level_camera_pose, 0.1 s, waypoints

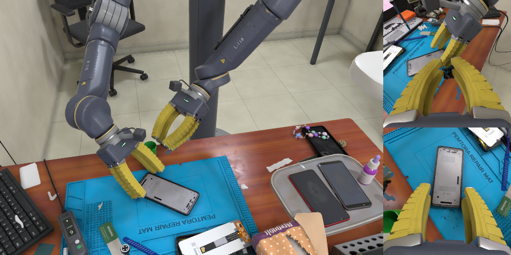R -112 647 498, 58 77 -28, -44 0 -90, 71. L -79 580 581, -58 50 -64, -74 0 68, 19. Camera 669, 0 67 74, 100 0 0
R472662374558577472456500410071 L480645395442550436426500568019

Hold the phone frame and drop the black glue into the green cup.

R472662374558577471455500411068 L472646399455547424414501551017
